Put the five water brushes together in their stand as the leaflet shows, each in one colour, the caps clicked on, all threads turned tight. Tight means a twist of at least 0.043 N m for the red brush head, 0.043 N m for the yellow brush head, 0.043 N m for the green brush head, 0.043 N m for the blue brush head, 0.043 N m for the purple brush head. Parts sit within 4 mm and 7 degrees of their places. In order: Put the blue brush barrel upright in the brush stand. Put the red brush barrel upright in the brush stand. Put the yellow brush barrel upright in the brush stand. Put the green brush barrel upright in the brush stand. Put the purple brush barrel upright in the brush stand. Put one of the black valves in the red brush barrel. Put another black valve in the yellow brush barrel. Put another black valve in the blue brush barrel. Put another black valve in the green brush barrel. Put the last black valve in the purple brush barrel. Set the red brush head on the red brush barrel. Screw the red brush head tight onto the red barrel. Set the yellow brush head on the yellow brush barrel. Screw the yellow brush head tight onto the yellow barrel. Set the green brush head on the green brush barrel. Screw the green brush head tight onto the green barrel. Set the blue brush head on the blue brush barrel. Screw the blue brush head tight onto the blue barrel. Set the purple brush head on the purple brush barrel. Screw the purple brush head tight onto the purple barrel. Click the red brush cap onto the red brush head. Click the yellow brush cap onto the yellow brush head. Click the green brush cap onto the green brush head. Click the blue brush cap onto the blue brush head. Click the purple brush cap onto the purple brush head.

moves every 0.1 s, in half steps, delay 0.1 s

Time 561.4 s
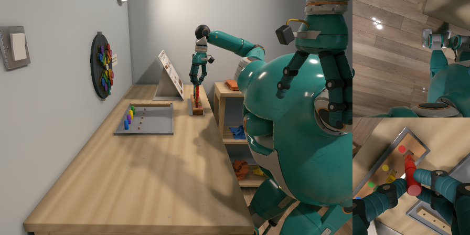C520 R529569557493600497430493429006t500488645i512510646m488511647e602536573 L562534358500600500474500597126t500575645i512426647m488426647e600513305

R500512500
R502512499
R502516499t500511495i500492497m500488495
R500518500t500513495i500491497m500487495
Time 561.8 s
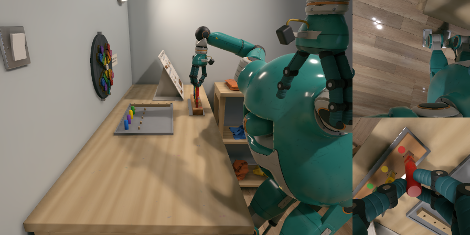C520 R529570557492600497429493429006t500488645i512510646m488511646e602537573 L562534358500600500475500597126t500575645i512426647m488426647e600513305

R499500503t500514494i500490496m500486494
R501498502t500514494m500487495
hold
hold
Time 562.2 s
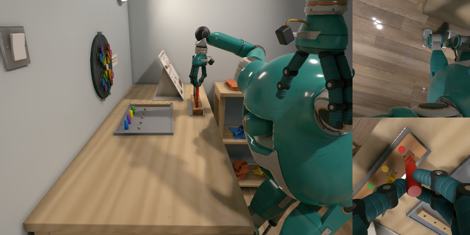C520 R529570557493600497429493429005t500488645i512510646m488511647e602537573 L562534358500600500474500597126t500575645i512426647m488426647e600513305

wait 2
Rt500510495i500493497m500491496
Rt500503499i500498499m500497499
Rt500499500i500501500m500501500
Rt500498500i500502500m500502500
Rt500497500i500503500m500503500
Rt500496500i500505500m500505500
Rt500494500i500507500m500507499
